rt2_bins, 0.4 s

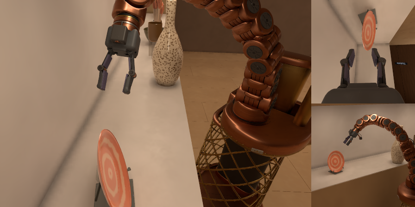R 688 -129 259, 54 35 -77, -60 80 -6, 48. Camera 900 225 469, -59 -60 -54, -73 69 3

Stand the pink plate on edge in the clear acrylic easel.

1 128 128 128 128 128 128 128
